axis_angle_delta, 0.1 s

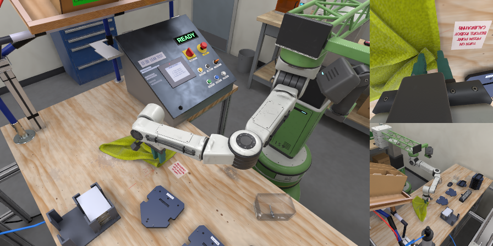R 803 -239 950, -1 7 -100, -12 99 7, 25. Camera 1117 239 1701, -50 -52 -70, -73 69 1

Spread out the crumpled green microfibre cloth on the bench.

position: 0.0 0.0 -0.7; rotation: -0.20 -0.25 0.95 0.2
